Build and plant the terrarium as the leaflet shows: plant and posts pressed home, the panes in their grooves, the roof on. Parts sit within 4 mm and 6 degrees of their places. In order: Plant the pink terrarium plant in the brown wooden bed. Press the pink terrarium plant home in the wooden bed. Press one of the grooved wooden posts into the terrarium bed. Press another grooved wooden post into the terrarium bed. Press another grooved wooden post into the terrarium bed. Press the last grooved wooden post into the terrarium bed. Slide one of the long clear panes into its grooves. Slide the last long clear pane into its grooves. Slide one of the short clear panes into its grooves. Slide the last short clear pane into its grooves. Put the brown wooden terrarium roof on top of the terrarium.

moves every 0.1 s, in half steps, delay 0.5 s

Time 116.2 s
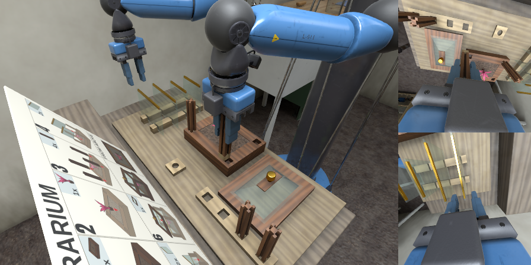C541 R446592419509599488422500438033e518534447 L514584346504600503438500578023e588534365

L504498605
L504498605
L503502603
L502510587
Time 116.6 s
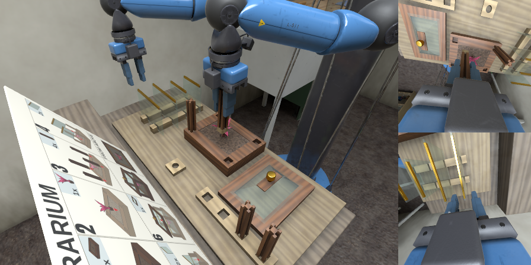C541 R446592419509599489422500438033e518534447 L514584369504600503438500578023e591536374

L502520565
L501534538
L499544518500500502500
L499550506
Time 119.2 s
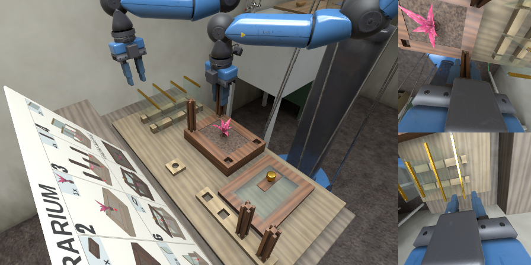C541 R446592419509599488422500438033e518534447 L516606409504600503438500578023e590535388

L502522500
L498500500
hold
hold
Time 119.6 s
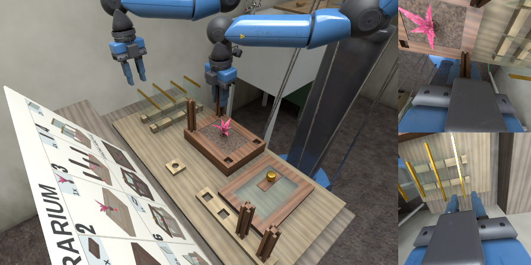C541 R447592419509599488422500438033e518534447 L516607409504600503438500578023e589534388

hold
hold
hold
L498498500
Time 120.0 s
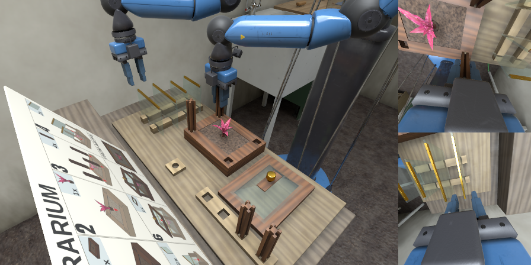C541 R446592419509599488422500438033e518535447 L515607409504600503438500578023e589535388

L498496500
hold
hold
hold
L498496500500500500519
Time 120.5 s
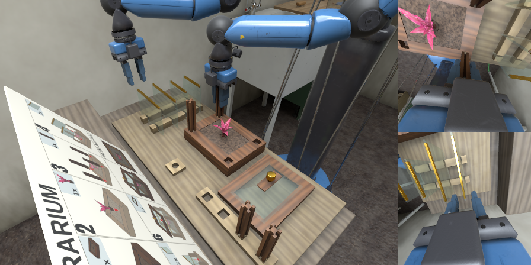C541 R447592419509599488422500438033e518534447 L515607409504600503438500578023e589535388

hold
hold
hold
hold
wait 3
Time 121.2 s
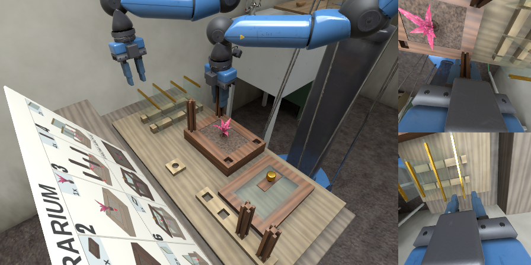C541 R446592419509599488422500438033e518534447 L515607409504600503437500578023e589535388

hold
hold
hold
L500484500
L500466500
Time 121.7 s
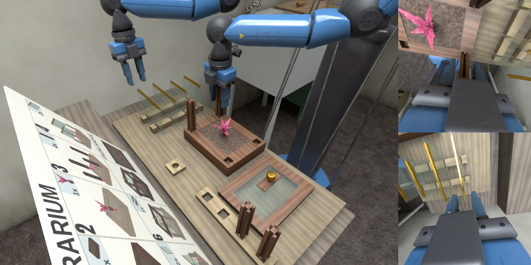C541 R446592419509599488422500438033e518534447 L515606409504600503438500578042e589535388

L500438500
L501414496
L503414471498500500500
L505430442496500503500
L506460413496500503500
L507486395496500503500
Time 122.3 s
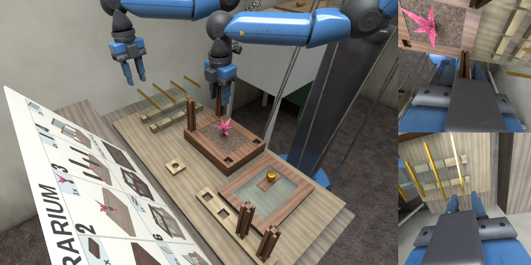C541 R446592419509599488422500438033e518534447 L515603409504600503438500578042e590535388

L507500387497500505500
L507504389495500505500
L508504391495500505500
L508504391495500505500
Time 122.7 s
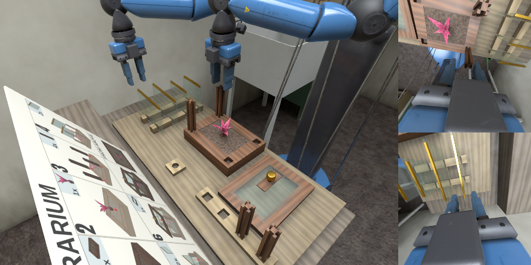C541 R446592419509599488422500438033e518534447 L516586402503600502438500578042e592536385

L507504389495498505500
L507504389495498505500
L507504389495500505500
L505504389495500505500
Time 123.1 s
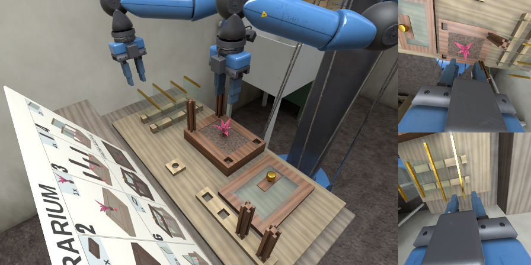C541 R446592419509599488422500438033e518534447 L517584379499600500438500578042e596539378

L506504391495500505500
L508502391495500505500
L508502391495500505500
L506506393495500505500
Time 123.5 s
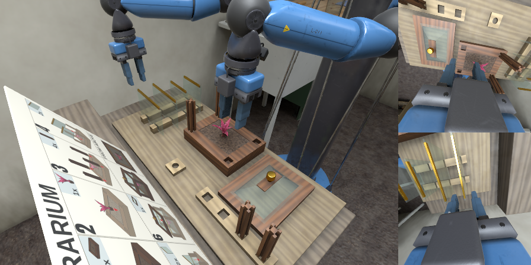C541 R446592419509599488422500438033e518534447 L519585355495600497437499578042e599539371

L505518407495500505500
L505528428
L503532461
L499530486
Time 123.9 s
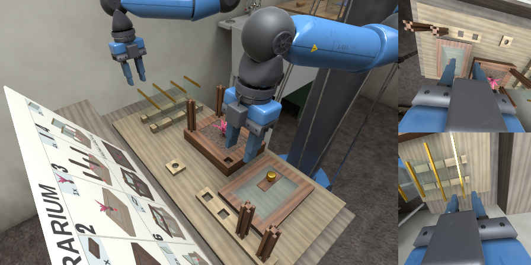C541 R446592419509599488422500438033e518534447 L520586330492599494437499578042e599538364

L500520498
L500506502498500500500
hold
hold
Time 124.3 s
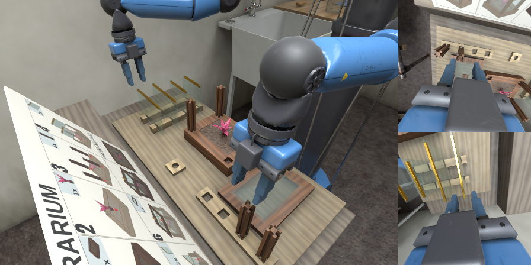C541 R446592419509599488422500438033e518534447 L522590310489599492437499578042e597536356

L502510500
L502524500
L502542500
L500558502
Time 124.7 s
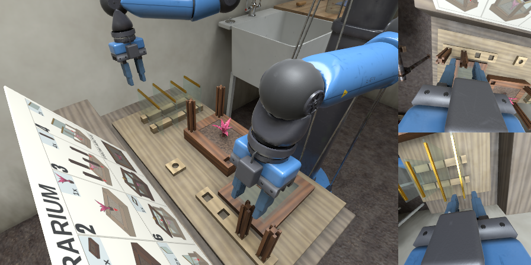C541 R446592419509599488422500438033e518534447 L522595308489599491437500578042e596536355

L500558502
L502548500
L502536500
L500526500
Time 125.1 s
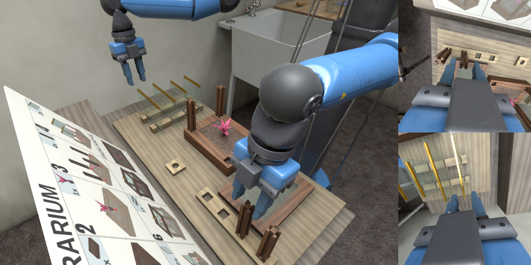C541 R446592419509599488422500438033e518534447 L522597308489599491438500578042e597536355

hold
L500502500
hold
L502500502500500500460
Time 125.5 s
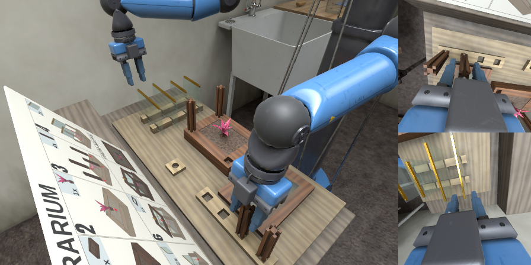C541 R446592419509599488422500438033e518534447 L522609308489599491437500578042e595535355

L500500502500500500460
L500500500500500500460
L500498500500500500465
hold
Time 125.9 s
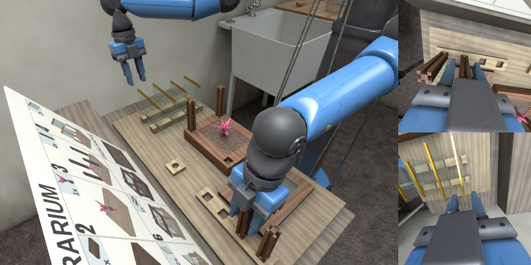C541 R446592419509599488422500438033e518534447 L522613308489599491437500578042e595535354

hold
hold
hold
hold
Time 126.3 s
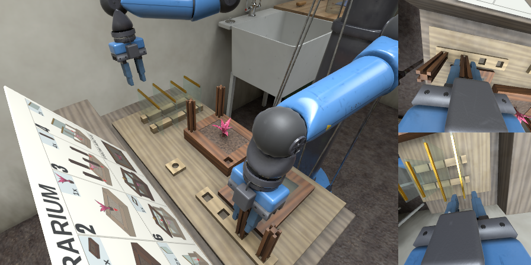C541 R446592419509599488422500438033e518534447 L522613308489599491437500578023e595535354

hold
L500486500
L500468500
L500446500
L500428502
L505414515500500500500
L511414535
L521440565
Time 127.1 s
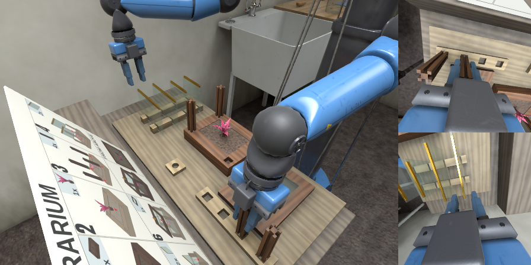C541 R446592419509599488422500438033e518534447 L522612308489599491437500578023e595535354

L528472592
L530492604
L530500606
L532502606
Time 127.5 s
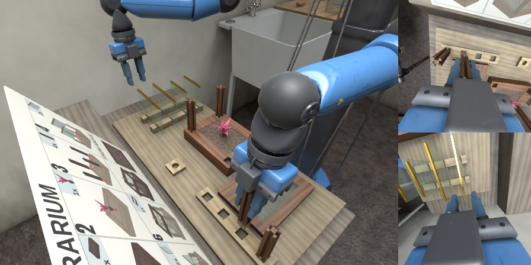C541 R446592419509599488422500438033e518534447 L522597309488599490437500578023e598537356

L532502606
L531502608
L531502608
L532502606
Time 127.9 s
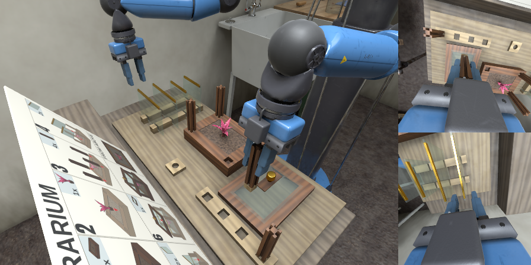C541 R446592419509599488422500438033e518534447 L527588327488599490437500578023e606541366

L531506600
L524516583
L517528560
L510540533
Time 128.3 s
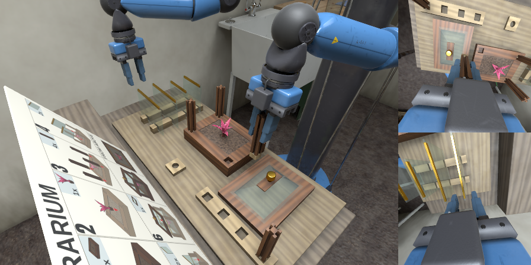C541 R446592419509599488422500438033e518534447 L534588350488599490437500578023e617545374

L503548514
L501544504
L500534500
L500518500
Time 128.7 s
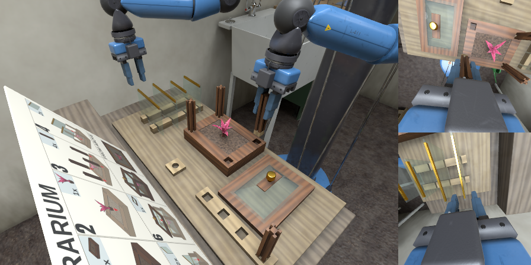C541 R446592419509599488422500438033e518534447 L541591372488599490437500578023e627546378

hold
hold
hold
L502502502
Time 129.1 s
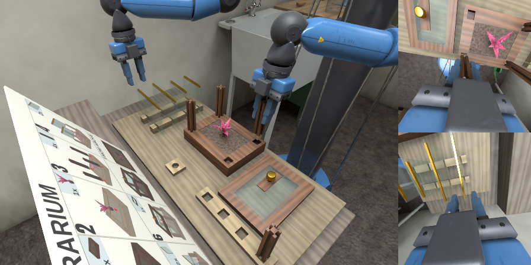C541 R446592419509599488422500438033e518534447 L541599375489599490437500578023e628546378

L504504501
L504506501500498500500
L504508501
L502510500
L500512500
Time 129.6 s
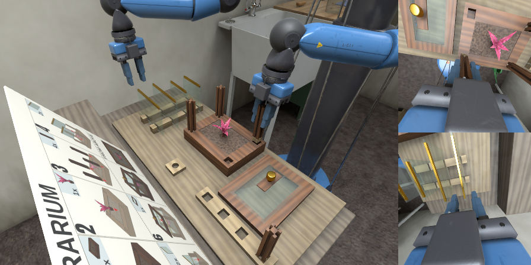C541 R446592419509599488422500438033e518534447 L541601375488599491437500578023e628546378

L500512500
L500510500
L500510500
L500510500
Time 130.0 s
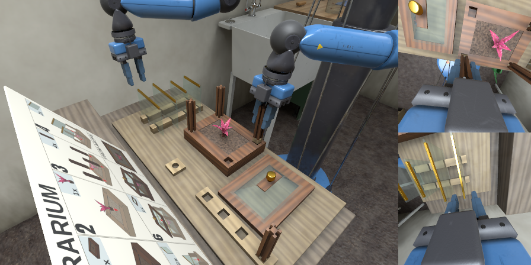C541 R446592419509599488422500438033e518534447 L542603376488599490437500577023e629546378

L500510500
L502512500
L502516500
L502520500
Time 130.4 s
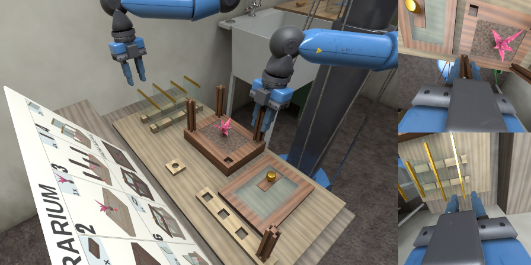C541 R446592419509599488422500438033e518534447 L542606375488599490437500578023e629546378

L500498500
L500498500
hold
hold
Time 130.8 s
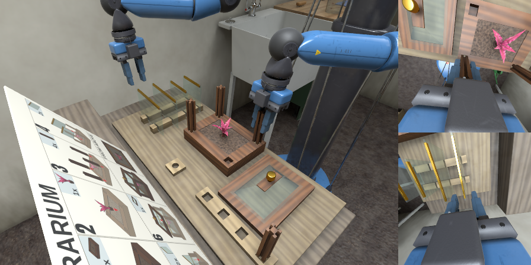C541 R447592419509599488422500438033e518534447 L542607376488599490437500577023e628546378

hold
hold
hold
L498496500
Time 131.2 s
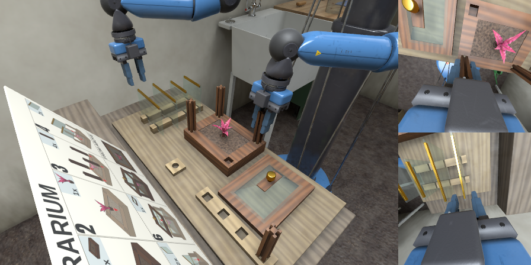C541 R446592419509599488422500438033e518535447 L542607375488599490437500577023e629546378

hold
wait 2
L500500500
hold
hold
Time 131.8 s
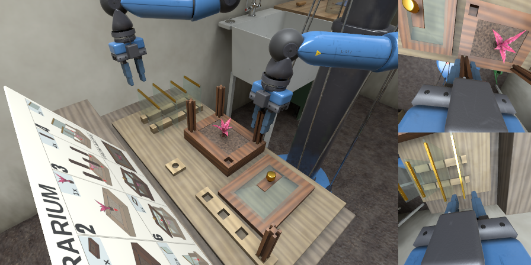C541 R446592419509599488422500438033e518534447 L542607375488599490437500577023e629546378

hold
L500500500500500500519
hold
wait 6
L500484500
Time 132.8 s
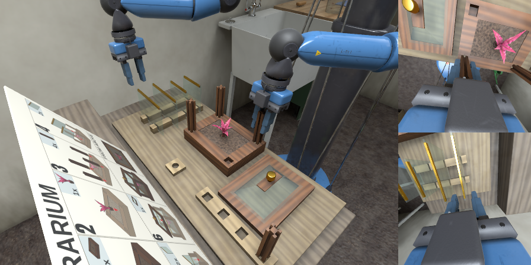C541 R446592419509599488422500438033e518534447 L542607375488599490437500577027e629546378

L500466500
L500440502
L500420498
L496416480
L494424458
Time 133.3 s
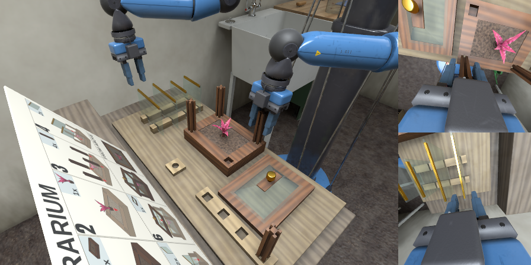C541 R446592419509599488422500438033e518534447 L542606375488599490437500578042e629546378

L491452430
L486482407
L487500399
L487504397
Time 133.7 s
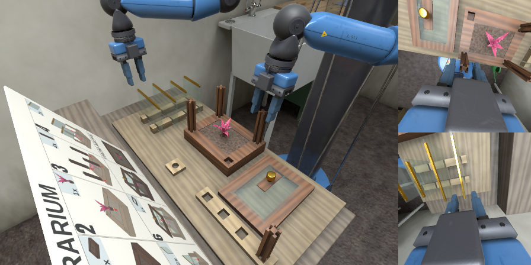C541 R446592419509599488422500438033e518534447 L542592375488599490437500578042e628546378

L487504397
L485504397
L485506397
L487506397
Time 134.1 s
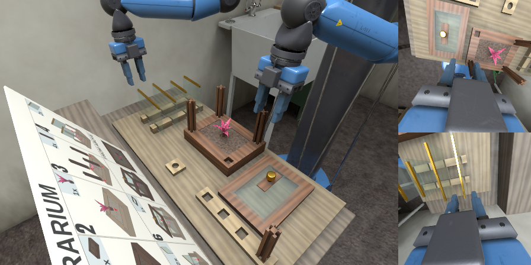C541 R446592419509599488422500438033e518534447 L539584358488599491437500578042e624546376

L487504397
L487504397
L487506397
L485508401500502500500
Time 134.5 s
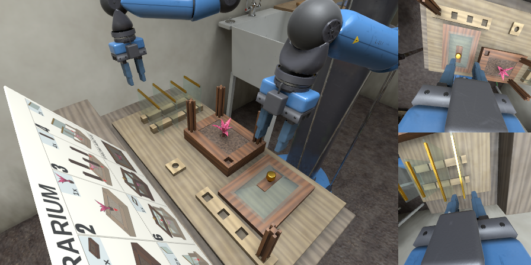C541 R446592419509599488422500438033e518534447 L536585336488599491437500578042e617544371

L488520417
L492532438
L496534466
L498528488
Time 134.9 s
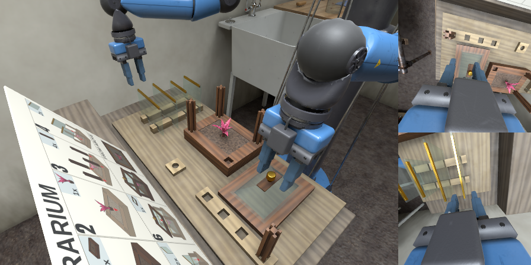C541 R446592419509599488422500438033e518534447 L533586313488599491437500578042e608541363

L500516500
L500506502
hold
hold
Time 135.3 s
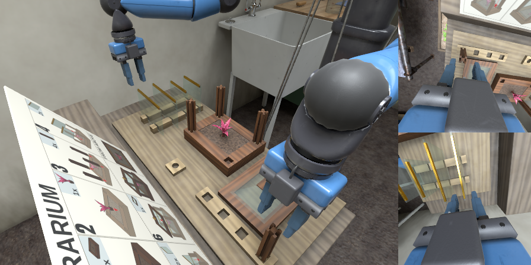C541 R446592419509599488422500438033e518534447 L531591297488599492438499578042e601537353

L500510500
L500522500
L500542502
L500558502
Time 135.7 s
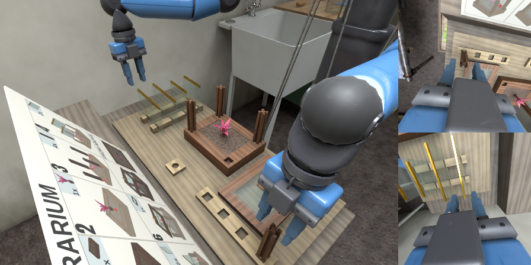C541 R446592419509599488422500438033e518534447 L531594296488599491438500578042e600536352

L500560502
L500550500
L500538500
L502526500
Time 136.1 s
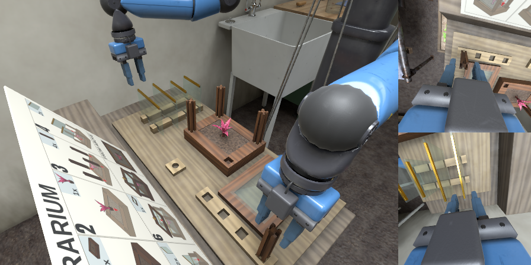C541 R446592419509599488422500438033e518534447 L531598296488599491438500578042e600536352

hold
hold
L500500502500500500460
L500500502500500500460
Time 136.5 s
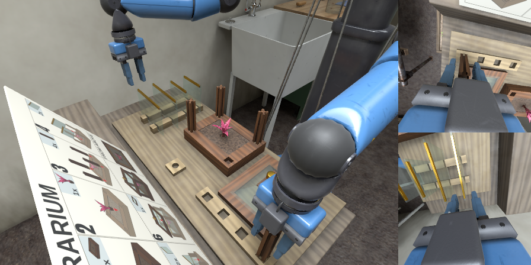C541 R446592419509599488422500438033e518534447 L531611297488599491438500578042e599535351

L500500500500500500460
hold
hold
L500498500500500500473
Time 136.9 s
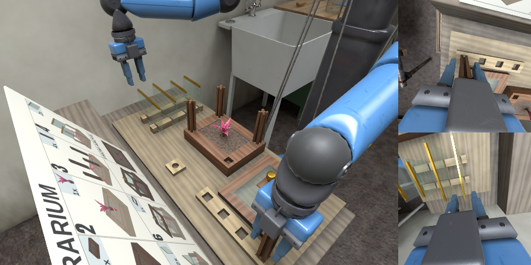C541 R446592419509599488422500438033e518534447 L531613297488599491438500578042e599535350

hold
hold
hold
hold
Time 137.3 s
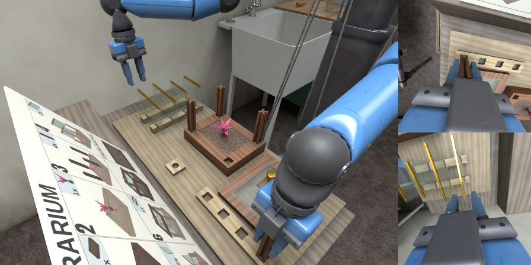C541 R446592419509599488422500438033e518534447 L531613297488599491438500578024e599535350

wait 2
L500486500
L500468500
L502448500
L501432506
L494430534
L486440564
L480466589
